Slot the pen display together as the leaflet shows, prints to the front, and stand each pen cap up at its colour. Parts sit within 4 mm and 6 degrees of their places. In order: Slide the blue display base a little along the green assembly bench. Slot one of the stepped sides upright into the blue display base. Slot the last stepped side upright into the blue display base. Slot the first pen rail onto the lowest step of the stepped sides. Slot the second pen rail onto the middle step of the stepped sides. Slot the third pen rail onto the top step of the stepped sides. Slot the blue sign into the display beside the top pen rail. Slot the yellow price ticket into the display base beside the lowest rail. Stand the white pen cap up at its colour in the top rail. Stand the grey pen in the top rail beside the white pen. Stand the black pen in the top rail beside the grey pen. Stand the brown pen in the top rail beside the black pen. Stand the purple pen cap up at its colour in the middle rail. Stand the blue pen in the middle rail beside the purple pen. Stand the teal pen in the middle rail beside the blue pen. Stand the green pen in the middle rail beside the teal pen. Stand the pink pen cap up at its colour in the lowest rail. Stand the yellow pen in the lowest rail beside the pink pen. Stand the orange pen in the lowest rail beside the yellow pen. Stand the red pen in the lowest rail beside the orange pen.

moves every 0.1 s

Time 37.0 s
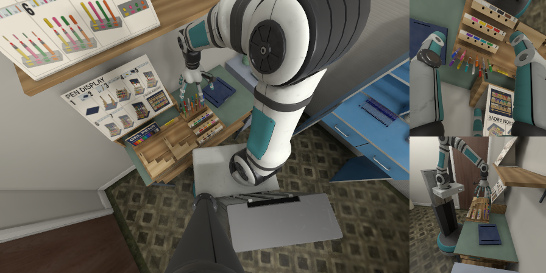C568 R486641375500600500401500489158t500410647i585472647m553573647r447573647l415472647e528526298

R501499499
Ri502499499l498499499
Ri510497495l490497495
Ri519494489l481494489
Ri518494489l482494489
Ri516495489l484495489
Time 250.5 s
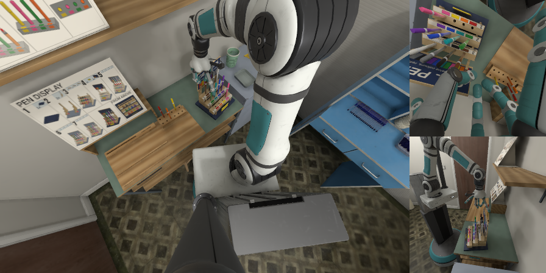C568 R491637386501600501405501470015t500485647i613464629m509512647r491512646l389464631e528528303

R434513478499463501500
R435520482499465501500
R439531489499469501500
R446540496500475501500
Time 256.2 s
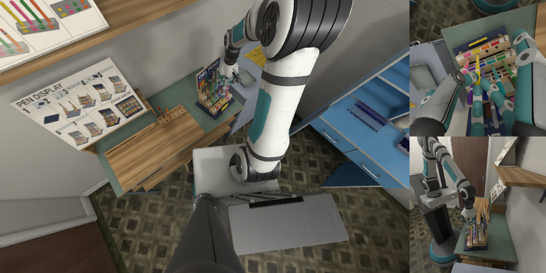C568 R529656398500600500413500550006t500490647i589471645m506509647r493509647l411471645e538532316

hold
hold
hold
R500500500
R500502501
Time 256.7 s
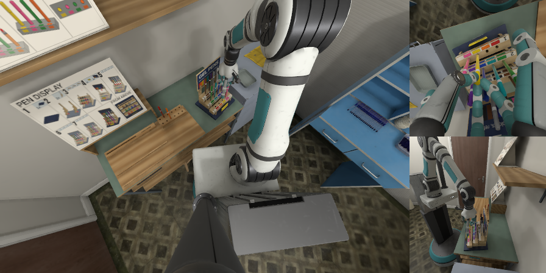C568 R529657398500600500414500550006t500490647i589471645m506509647r493509647l411471645e537533316

R500503501
R501503500
R501503499
R501503498
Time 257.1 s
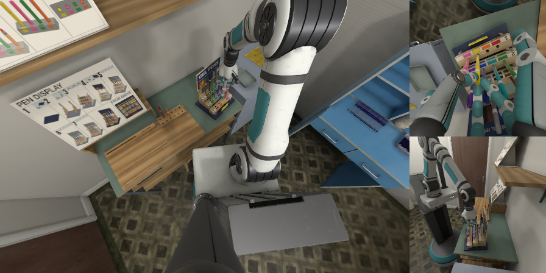C568 R529658398500600501414500550006t500490647i589471645m506509647r493509647l411471645e537533318

R501502498
hold
hold
hold
R502502498
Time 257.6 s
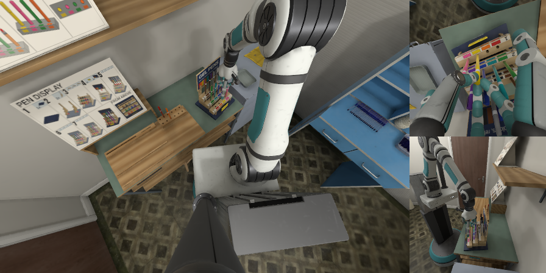C568 R529659398500600501414500550006t500490647i589471645m506509647r493509647l411471645e537533318

R502505498501500500500
R502507498
R501507498501500499500
R501506499500500498500
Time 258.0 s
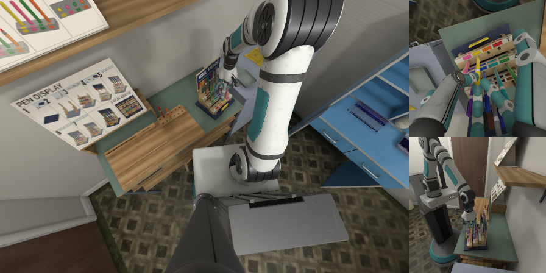C568 R529662398501600501414500550006t500490647i589471645m506509647r493509647l411471645e537534319

R501504499500500498500
hold
R501500499
hold
hold
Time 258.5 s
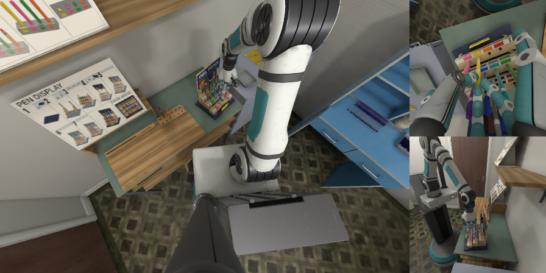C568 R529663398503600501414502550007t500489647i589471645m506509647r493509647l411471645e537535320

Rt500504498m497497498r502497498
Rt500499500m500499500r500499500
Rm500501500r500501500
Rm501501500r500501500
Rt500500499r500501500
Rt500499500i502499499m501501500r499501500l498500499
Rt500496499m502504499r498504499
Rt500496500
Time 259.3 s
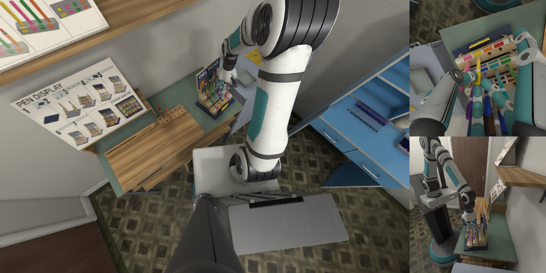C568 R529663398503600501414502550012t500486647i590471645m508511647r491511647l409471644e537535320

Rt500497500i507498496m502502500r499502500l493498497
Rt500499500i513496492m501501500l486495492
R501498499i513496492l485495490
R500495499i513496491l488496491
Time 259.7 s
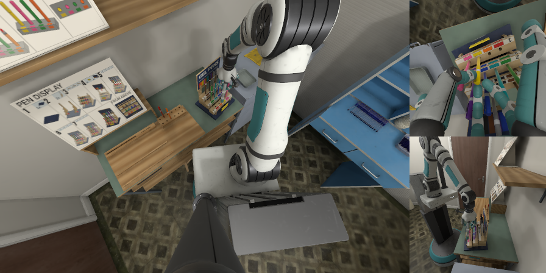C568 R529663398503600501414502550016t500484646i602467638m509513646r491513647l397466637e537535320

R500491499i510497492l490497492
R501487499i508497493
R500479499500499500500i506498495
R496470497500498500500m500499500l497499498
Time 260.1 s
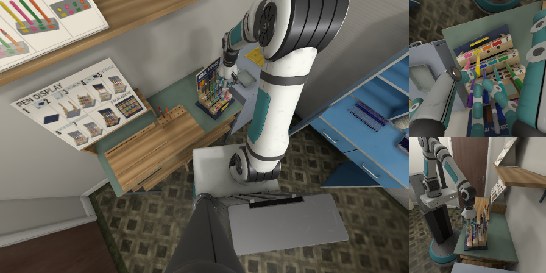C568 R529656398503600502413502550016t500484646i612464630m510513646r491513647l389464630e537533316

R484463493500493500500
R467460486500485500500
R451464480500478500500
R439474476499472501500
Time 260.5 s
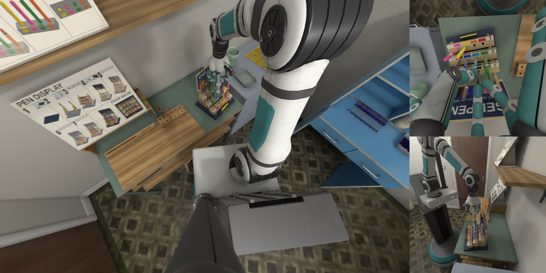C568 R512640392503600503403502526016t500484646i613463629m510512646r491513647l387463629e534528305

R434484474499468501500
R432492473499465501500
R432497473499464501500
R432501473498463501500
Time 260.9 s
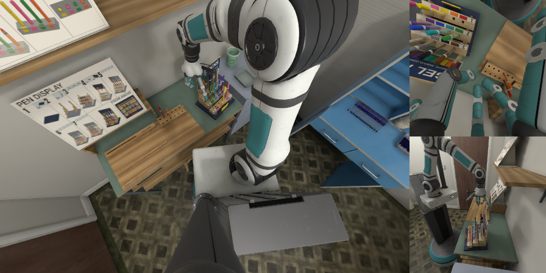C568 R482637380501600502404502474016t500484646i613463629m509512646r491513647l387463629e528527301

R432505473498464501500
R433512473499465501500
R436522475499467501500
R441534477499470501500
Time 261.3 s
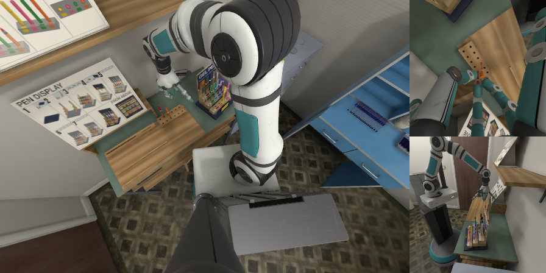C568 R453644369501600501429501430016t500484646i613463629m509512646r491513647l387463629e516531303

R454542481499477501500
R471547488500486501500
R486542494500493501500
R496531497500497501500
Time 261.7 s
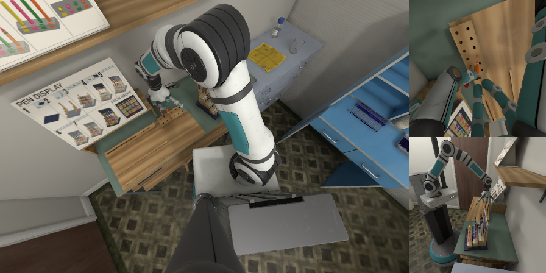C568 R442663364501600500444501417016t500484646i613463629m509512646r491513647l387463629e504539309

R500518499
R501507499
R501501499
hold
hold
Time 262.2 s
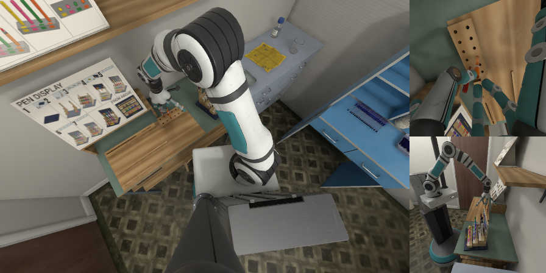C568 R442666364500600500444500417016t500484646i613463629m509512646r491513647l387463629e501540310

R502504499
R502509500500500501500
R501511500
R501509499
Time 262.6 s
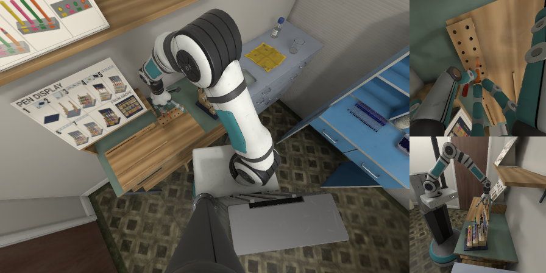C568 R442669365500600500444500417016t500484646i613463629m509512646r491513647l387463629e500542312

R501505499
hold
hold
hold
Rt500503500m498498500r503496499
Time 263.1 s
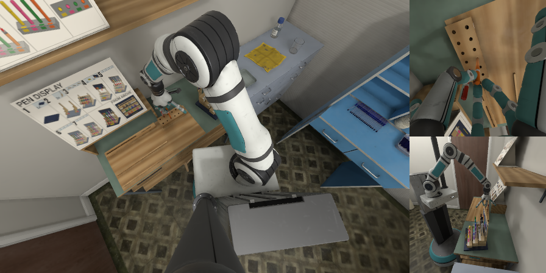C568 R442671365500600500444500417015t500484646i613463629m509512646r491513647l387463629e500542312

Rt500505500m497497500r504495499
Rm497496500
Rt500505500m497496500r503496500
Rt500500499m497496500r501500500
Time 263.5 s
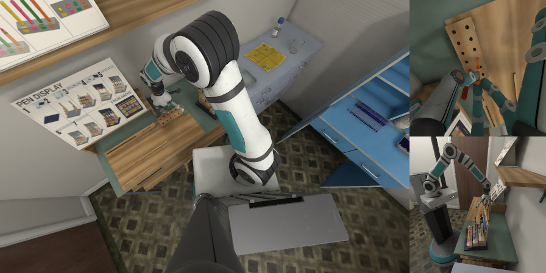C568 R442671365500600500444500417007t500488647i613463629m507509647r493509647l387463629e500542312

Rt500502499m498499499r501499499
Rt500505497i498501502m497497497r503496497l502500502
Rt500508496i494502505m496496496r504495496l506502505
Rt500506497m497496497r503496497
Ri494502505l506502505
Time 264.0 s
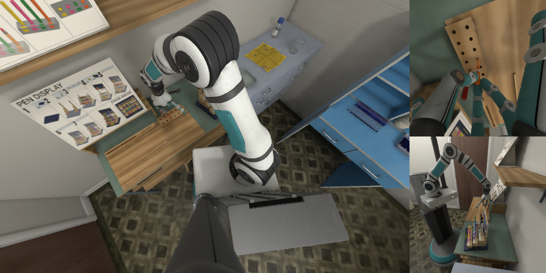C568 R442671365500600500444500417006t500489646i608465633m506509647r494509647l392465633e500542312

Ri494502505l506502505
R501498499i494502505l506502505
R501495499i494502504l506502505
R501490499i495502504l504501503
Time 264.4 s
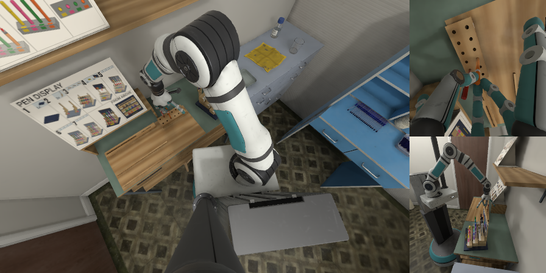C568 R442670365500600500444500417006t500489646i602467638m507509647r494509646l398467638e500542312

R502482499i496501503l501500501
R502474499i496501502l498499499
R504466498500501500500i499500500
R508458496
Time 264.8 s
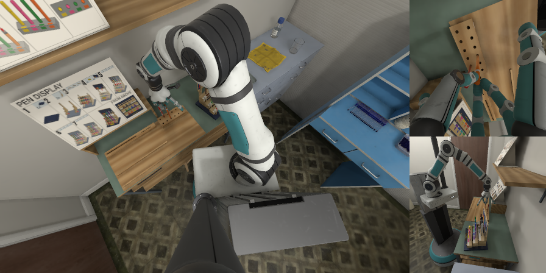C568 R442660364500600500444500417006t500489646i597469641m507509647r494509646l399467639e504538308

R519453498500506500500i498501501r502496498
R533450502500513500500
R547454507499521500500t500506497i496501502m497495497r503495498l499500499
R556463513499528500500t500507496i496501502m497494496r504494497l500501500
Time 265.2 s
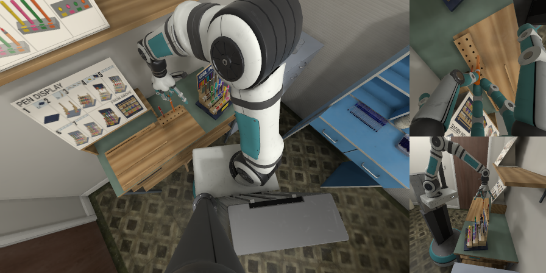C568 R455640366499600500429499429006t500489646i596469642m507509647r493509647l399467639e518529300

R562475518500533499500i495501502m496494496
R565485521500536499500i496501502l499500500
R566493523499537499500i497501502
R566498525500537499500i498501501l499499499
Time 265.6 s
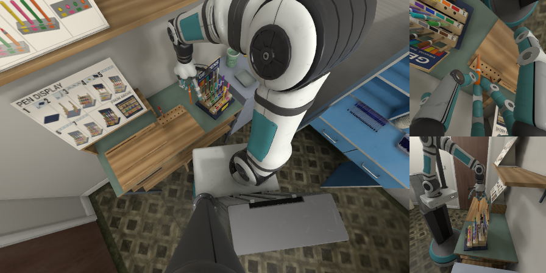C568 R482632375499600500404499474006t500489646i591470644m507508646r494508647l401468641e529525296

R565504526500537499500
R565509525500536500500l502500501
R563518524500534499500
R559528522500530499500l503501501
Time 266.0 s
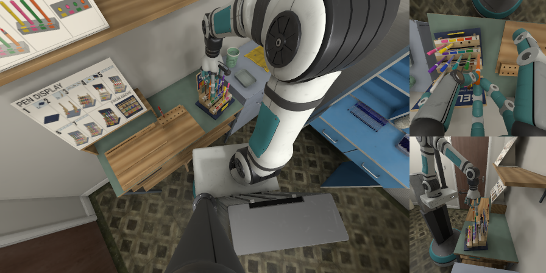C568 R509636386499600500404499527006t500489646i590471645m507508646r494508647l402468641e535525299

R546536518501523499500
R530540511501515499500i499500501l503501502
R516537505501508499500l505502503
R507527501
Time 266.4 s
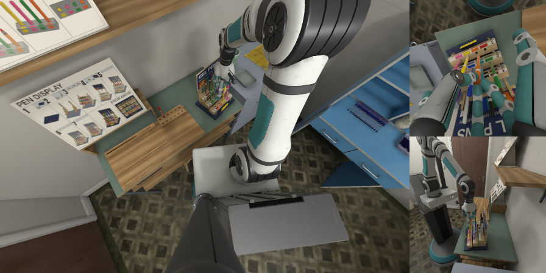C568 R523652391499600500413499550006t500489646i589471645m507508646r494508647l405469643e536529309

R502515499r503494496l502501501
R501506499l501500500
R501501499500500500500
Rm497495497l502500501
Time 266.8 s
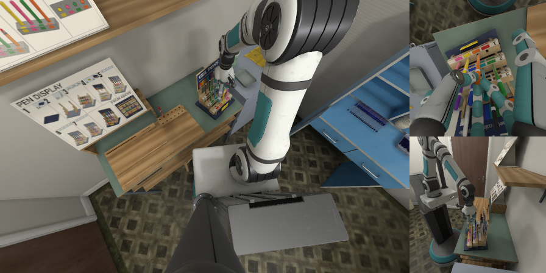C568 R523656391500600500413500550006t500489646i589471646m506508646r494508647l409470644e536530312

Rl503501501
R502500500
R503502500
R503503500
R502503499
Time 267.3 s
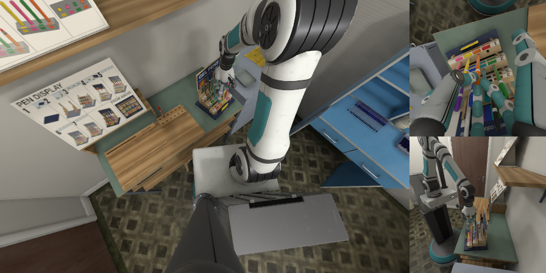C568 R524657392500600501413500550006t500489646i589471646m507508646r494508647l412471645e536531313

R501503499
R501503499
R501503499
hold
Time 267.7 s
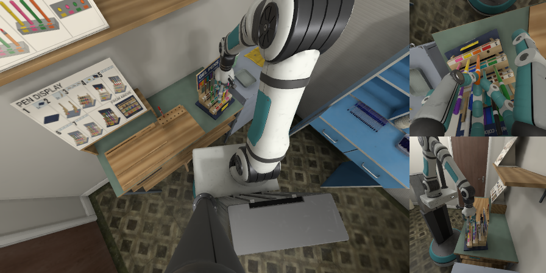C568 R524659392500600501413500550006t500489646i589471646m507508646r494508647l412471645e536531314

hold
hold
R499501498501500499500
R498503497501500498500
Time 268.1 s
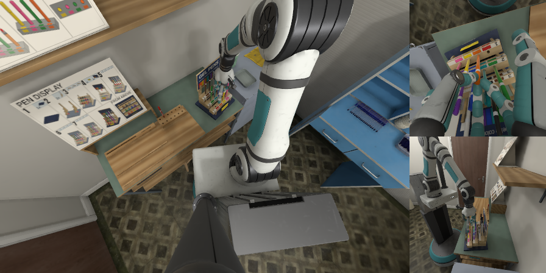C568 R523659391500600501413500550006t500489646i589471646m507508646r494508647l412471645e536531314

R499505498501500497500
R501506499
R501506499500500498500
R501505499500500498500
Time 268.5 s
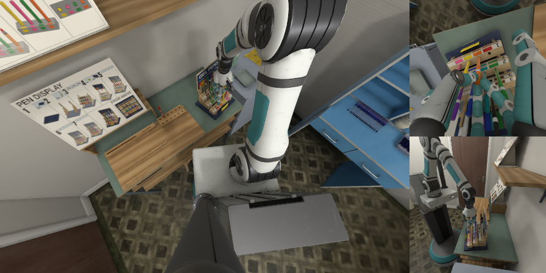C568 R523662391504600502413503550006t500489646i589471646m507508646r494508646l412471645e534532315

hold
hold
hold
Rt500504498m498497498r501497498
Rt500501500m500499500r500499500
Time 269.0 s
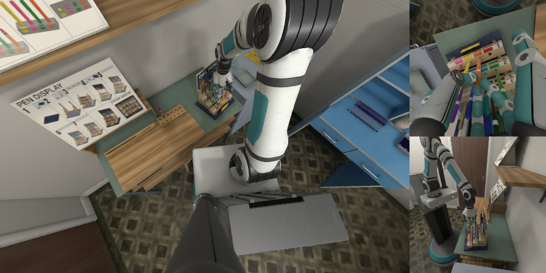C568 R523663391505600502413504550006t500489646i589471646m507508646r493508647l412471645e534532315

Rt500499500m500501500r500501500
Rm501501500r500501500
Rt500499499r500501499
Rt500499499m501501499r499501499
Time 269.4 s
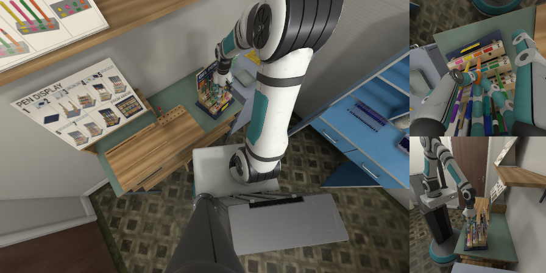C568 R523663391505600502413504550009t500487647i589471646m508510647r493510647l412471645e534532315

Rt500497500m501502500r498502500
Rm501502500
Rt500499500i510497495m501502500l490497495
Ri513496492l487496493
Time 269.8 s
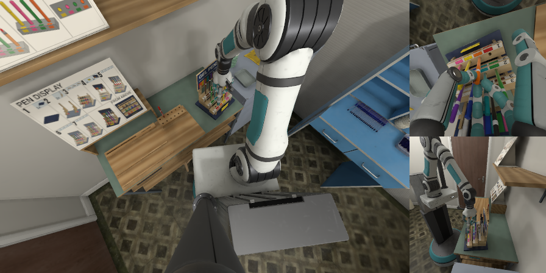C568 R523663391505600502413504550014t500485647i590471645m509511646r491511647l410471645e534532315

R501498499i517495489r500501500l487496492
R501496499i515495489l487496491
R501492499l489496491
R501487499i507497494l491497493
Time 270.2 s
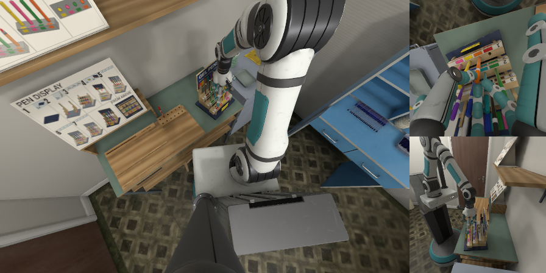C568 R523661391505600502413504550014t500485646i608465633m509512646r491512647l394466635e534532314

R499479499500499500500i504499496l494498495
R496469498500498500500l496499497
R485462492500493500500
R467459485500485501500
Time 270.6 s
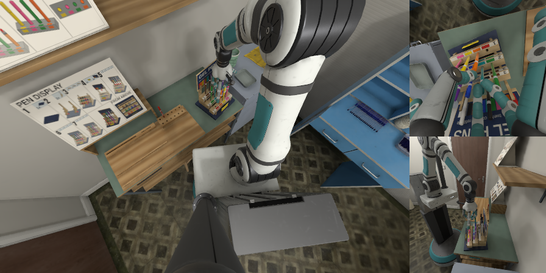C568 R520649390505600502411503546014t500485646i612464629m509512646r491512647l387463629e535528307

R450465478500477501500
R439475474499471501500
R434485473498467501500
R432492473498464501500
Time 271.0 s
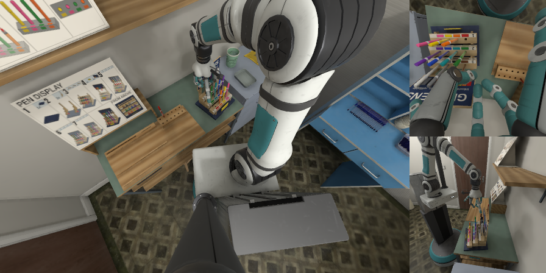C568 R495638380503600503400503506014t500485646i612464629m509512646r491512647l387463629e531525298

R431498472499462501500
R431502473499462502500
R431508475498463501500
R431515479498464501500
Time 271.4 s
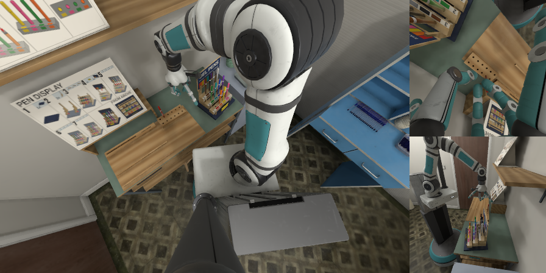C568 R464638369501600502413502451014t500485646i612464629m509512646r491512647l387463629e521527298

R433525485498467501500
R437536492498471501500
R447543499499478501500
R461544505500488501500
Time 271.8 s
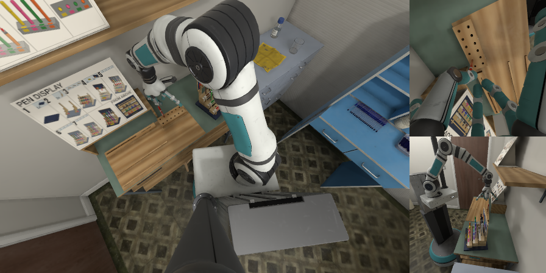C568 R437652364501600500441501419014t500485646i612464629m509512646r491512647l387463629e504538307

R476538507500496502500
R489529506
R496517504
R500507501
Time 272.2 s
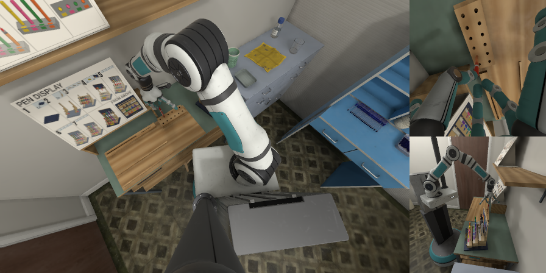C568 R430665367500600500444500417014t500485646i612464629m509512646r491512647l387463629e496546312

hold
hold
hold
R501504500
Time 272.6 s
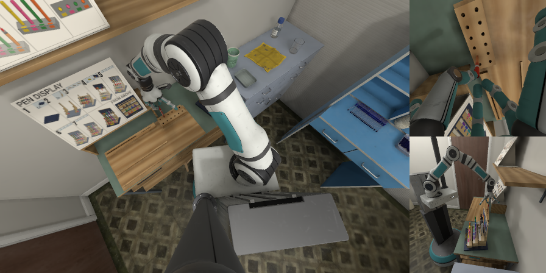C568 R430666367500600500444500417014t500485646i612464629m509512646r491512647l387463629e495546313

R501509500
R501511499
R501509499
R501505499
